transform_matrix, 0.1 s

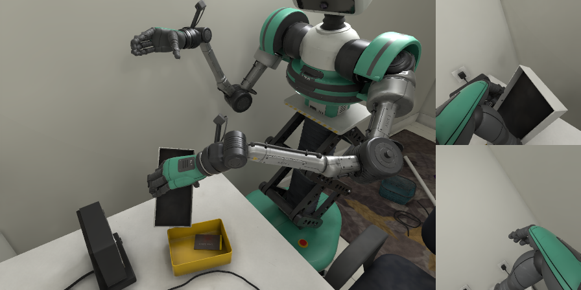R 582 -161 427, 59 79 -16, 80 -53 28, 96, tips 15 -12 123, 21 106 124, 4 106 125, -13 107 122, -28 104 102. L 668 79 160, 3 -38 -92, -89 40 -20, 96, tips 14 12 123, 21 -105 125, 4 -96 126, -13 -96 122, -27 -93 108. Camera 862 578 667, -44 -67 -59, -84 54 1
right matrix: -0.135 0.799 0.586 0.582 0.294 -0.533 0.793 -0.161 0.946 0.280 -0.163 0.427; gripper: 0.096; thumb: 0.015 -0.012 0.123; index: 0.021 0.106 0.124; middle: 0.004 0.106 0.125; ring: -0.013 0.107 0.122; little: -0.028 0.104 0.102
left matrix: -0.449 -0.893 0.030 0.668 -0.831 0.405 -0.381 0.079 0.328 -0.196 -0.924 0.160; gripper: 0.096; thumb: 0.014 0.012 0.123; index: 0.021 -0.105 0.125; middle: 0.004 -0.096 0.126; ring: -0.013 -0.096 0.122; little: -0.027 -0.093 0.108

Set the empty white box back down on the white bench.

right matrix: -0.136 0.799 0.586 0.582 0.295 -0.532 0.794 -0.161 0.946 0.281 -0.163 0.427
left matrix: -0.569 -0.820 0.059 0.660 -0.792 0.528 -0.306 0.072 0.220 -0.221 -0.950 0.155; gripper: 0.083; thumb: 0.014 -0.004 0.127; index: 0.021 -0.098 0.127; middle: 0.004 -0.090 0.125; ring: -0.012 -0.095 0.122; little: -0.027 -0.094 0.107
